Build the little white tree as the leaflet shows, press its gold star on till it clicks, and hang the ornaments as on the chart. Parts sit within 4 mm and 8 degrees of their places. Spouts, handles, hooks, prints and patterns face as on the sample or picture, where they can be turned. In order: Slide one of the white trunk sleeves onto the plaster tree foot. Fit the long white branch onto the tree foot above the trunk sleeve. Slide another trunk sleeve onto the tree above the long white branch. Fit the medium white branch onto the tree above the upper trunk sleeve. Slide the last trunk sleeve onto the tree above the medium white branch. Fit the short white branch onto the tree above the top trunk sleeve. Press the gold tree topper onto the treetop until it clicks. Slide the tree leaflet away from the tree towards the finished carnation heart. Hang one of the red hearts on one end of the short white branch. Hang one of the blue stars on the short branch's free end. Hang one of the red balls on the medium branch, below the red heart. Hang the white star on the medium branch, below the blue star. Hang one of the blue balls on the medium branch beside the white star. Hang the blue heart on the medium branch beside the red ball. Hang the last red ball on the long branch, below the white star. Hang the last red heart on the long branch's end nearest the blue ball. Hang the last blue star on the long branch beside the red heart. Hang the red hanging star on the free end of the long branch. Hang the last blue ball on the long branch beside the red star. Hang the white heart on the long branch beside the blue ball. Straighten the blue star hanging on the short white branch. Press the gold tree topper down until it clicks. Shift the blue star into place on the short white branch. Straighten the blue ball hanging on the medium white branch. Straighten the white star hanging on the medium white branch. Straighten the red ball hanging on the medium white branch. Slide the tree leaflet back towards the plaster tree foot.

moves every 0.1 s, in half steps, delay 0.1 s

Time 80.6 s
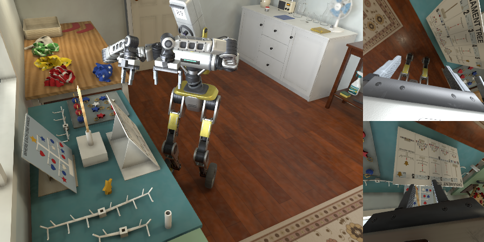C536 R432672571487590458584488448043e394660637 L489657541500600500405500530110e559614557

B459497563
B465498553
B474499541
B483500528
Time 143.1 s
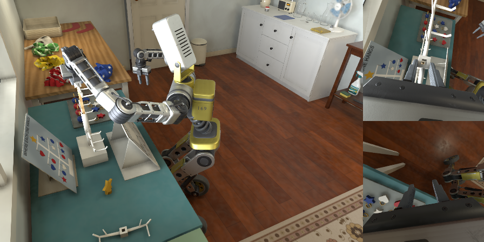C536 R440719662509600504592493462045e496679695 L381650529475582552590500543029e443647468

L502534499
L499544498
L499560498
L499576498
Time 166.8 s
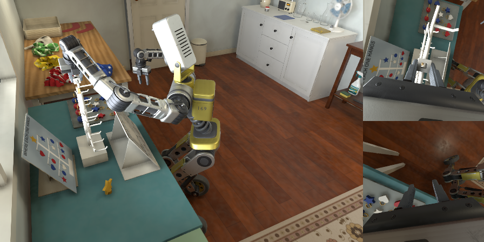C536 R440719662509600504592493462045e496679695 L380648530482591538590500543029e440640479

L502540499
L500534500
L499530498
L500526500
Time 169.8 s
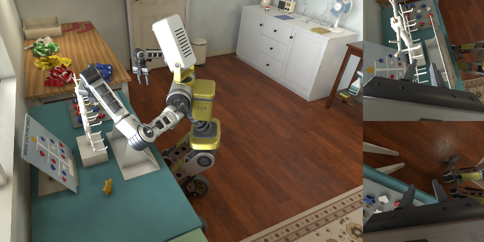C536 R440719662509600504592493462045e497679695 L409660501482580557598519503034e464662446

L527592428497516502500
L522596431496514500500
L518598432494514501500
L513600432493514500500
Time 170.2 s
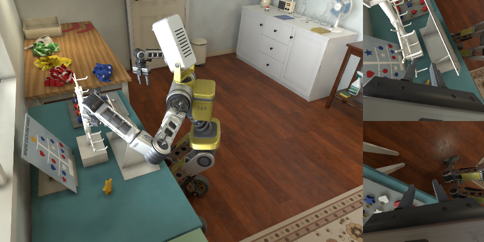C536 R440719662509600504592493462045e497679695 L414680486488581557597521491034e479672439

L512600435494512497500
L509602437492510495500
L507604438490510494500
L504606440489510493500
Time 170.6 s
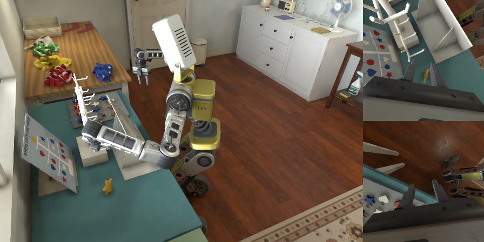C536 R440719662509600504592493462045e497679695 L417701472495584554597518481034e488677438

L499608443488510491500
L496606446486508488500
L494602450485506486500
L493584460487506487500
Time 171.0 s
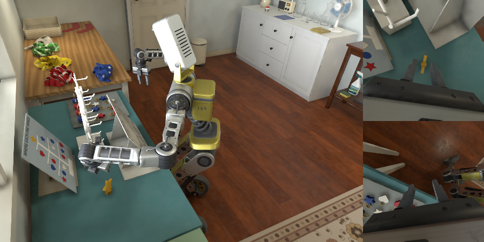C536 R440719662509600504592493462045e497679695 L417724460505589546596508474034e487677438

L492558475491504489500
L495532487494502494500
L500514496496500498500
hold
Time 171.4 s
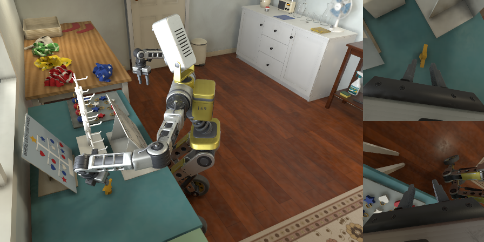C536 R440719662509600504592493462045e497679695 L415736455512590541596500471034e480677439

hold
hold
L499506503
L501516506500498500500
L504532514
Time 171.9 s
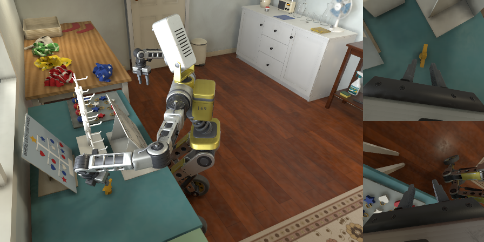C536 R440719662509600504592493462045e497679695 L416736455512591540596500471034e480677439

L507544519500496500500
L508548521
L508548521
L506540518
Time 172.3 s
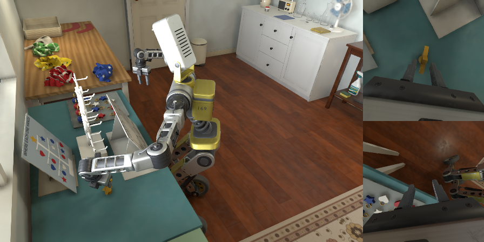C536 R440719662509600504592493462045e496679695 L417744459512591540596500473034e481678439

L504530514
L502518508
L500508504
hold
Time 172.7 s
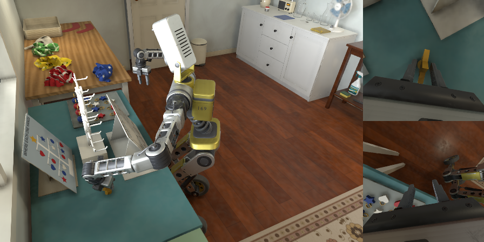C536 R440719662509600504592493462045e496679695 L418751462511591541596500473034e480679439

L500500500500498500500
L500500500500498500466
hold
hold
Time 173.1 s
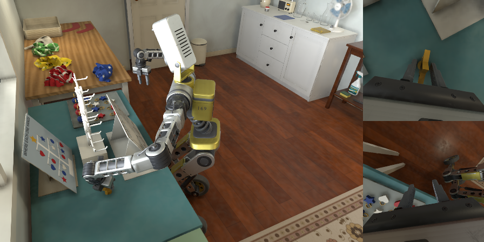C536 R440719662509600504592493462045e496679695 L418752462511591541597500474026e480679439

hold
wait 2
L500494500
L500482500500502500500
L501458502504504502500
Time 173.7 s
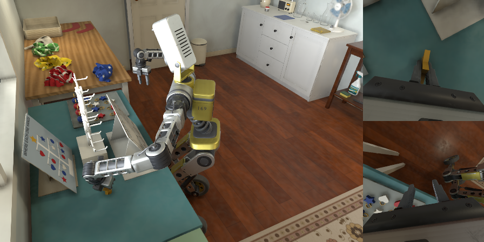C536 R440719662509600504592493462045e497679695 L418751462511591541597500474012e480679439

L501432509508506502500
L504408519514510504500
L505394527516514504500
L508388537518514503500
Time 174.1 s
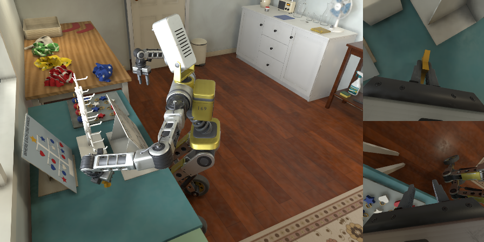C536 R440719662509600504592493462045e497679695 L418738464511589545595503470012e483677438

L509386546518512503500
L510390552515510503500
L511392554514508501500
L510396559512504500500
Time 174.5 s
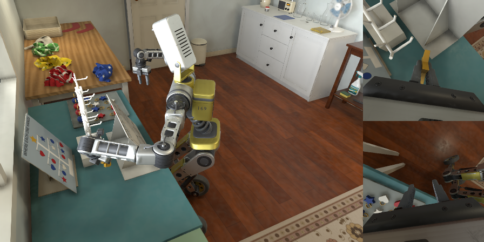C536 R440719662509600504592493462045e496679695 L420714473513583554592510462012e484676438

L510398564511500498500
L509400567509498499500
L506400569508496498500
L502404571505494497500
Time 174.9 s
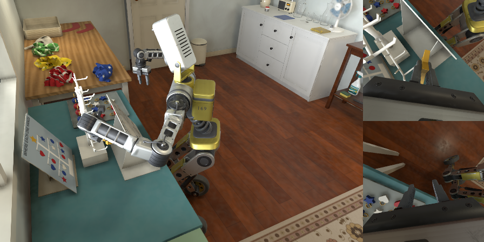C536 R440719662509600504592493462045e496679695 L422691487514579560592513462012e480675439

L502406573505490497500e454474516
L498408575502486496500e449466521
L492410577500482496500e444462526
L484414579499478494500e437456535
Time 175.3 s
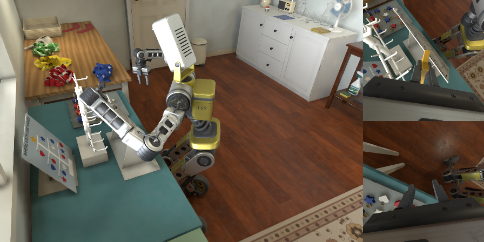C536 R440719662509600504592493462045e497678695 L422671502511577563594512469012e470670442

L476418581496474493500e438448541
L466424580493468492500e439440550
L453430579489462493500e442434560
L436438573486454492500e447428571
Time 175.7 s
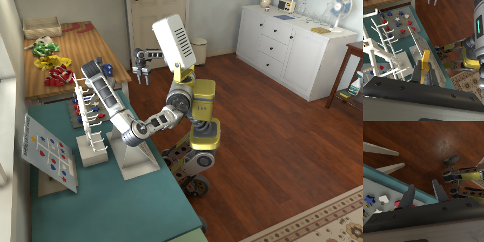C536 R440719662509600504592493462045e496679695 L417653519503579561599506487012e456659451

L421450563483448491500e454422580
L410468548481446491500e469424581
L406482534479448492500e481426581
L425492519484460496500e491446563
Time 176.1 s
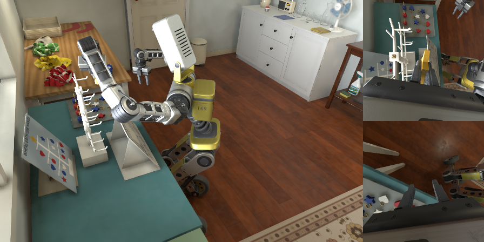C536 R440719662509600504592493462045e496679695 L402642533489586549598500522012e446642468

L451498508490474499500e494470541
L474502499496486500500e497488518
hold
L499500498500500500500
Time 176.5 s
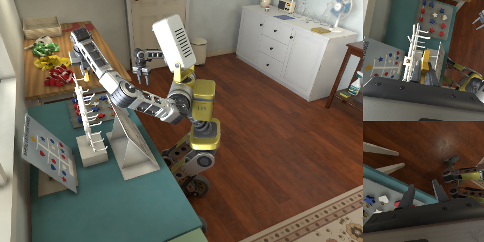C536 R440719662509600504592493462045e496679695 L390641536482591538591500542012e445634478

hold
hold
L494502497
L484504493
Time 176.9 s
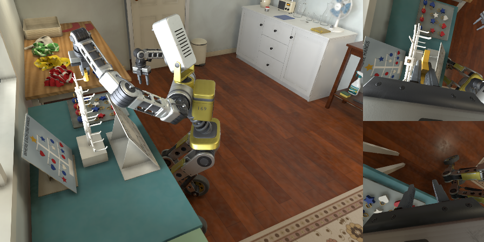C536 R440719662509600504592493462045e496679695 L390641536482591538591500543012e445634478

L470506485
L460506479500498500500
L460508479
L469512483
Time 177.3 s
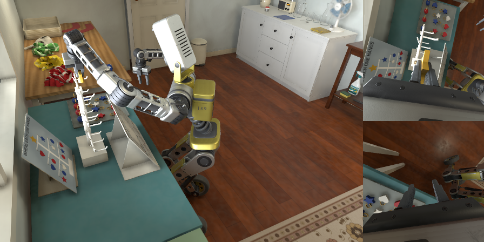C536 R440719662509600504592493462045e496679695 L383642532482591538590500543012e443635480

L483514491
L494516497
L497512499
L500508500
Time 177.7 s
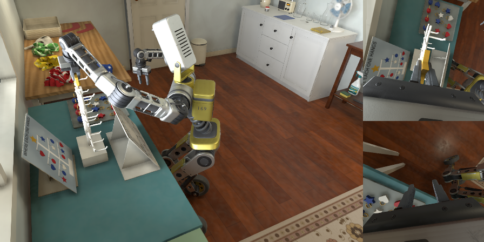C536 R440719662509600504592493462045e496679695 L380645530482591538590500543012e442636481

L500504500
hold
L500500500
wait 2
L500504500
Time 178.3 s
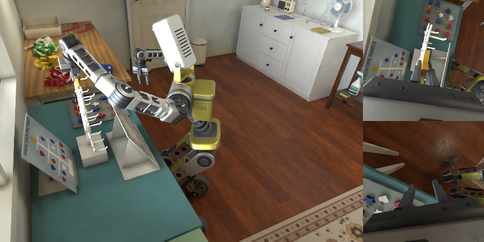C536 R440719662509600504592493462045e496679695 L380646531481591538590500543012e442637480

L500508500
L500512500
L501514497
L501514497
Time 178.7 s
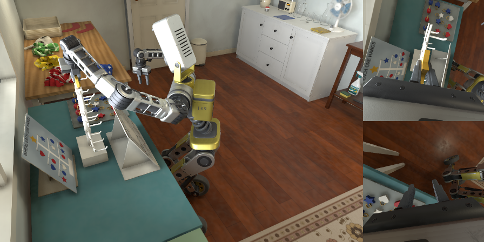C536 R440719662509600504592493462045e496679695 L380648531481590538590501543012e442638479

L500512500
L500512500
L500514500
L499518498
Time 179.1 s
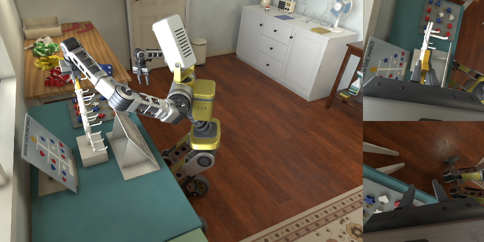C536 R440719662509600504592493462045e496679695 L380649531481590538590501543012e442639478

L499522498
L499526498
L499530498
L499534498
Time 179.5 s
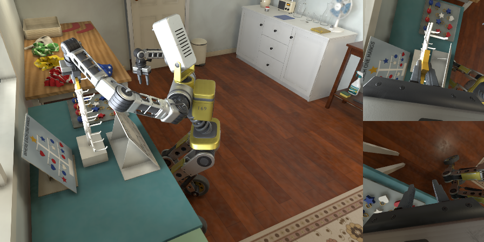C536 R440719663509600504592493462045e496679695 L380649531480590539590501543012e442639477

L499538498
L499540498
L499542498497500495500
L497502499499500498500
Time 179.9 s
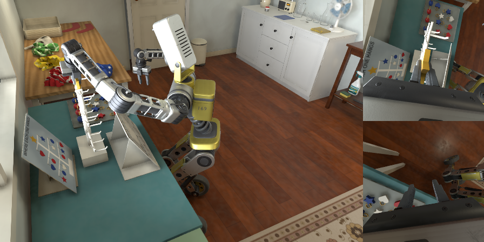C536 R440719663509600504592493462045e496679695 L380650531479589540590502543012e442640476

L497502499498500497500
hold
hold
hold
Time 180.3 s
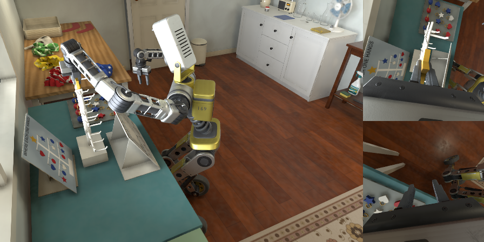C536 R440719662509600504592493462045e497679695 L380650531481590539590500543012e442640477

hold
L502498499499500498500
R500502500 L502496499
hold
hold
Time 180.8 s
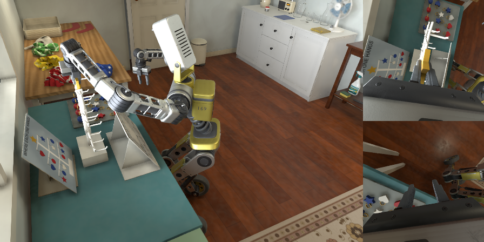C536 R440719662509600504592493462045e496679695 L380650531481590539590500543012e442640477

hold
L502496499500500500515
hold
hold
hold
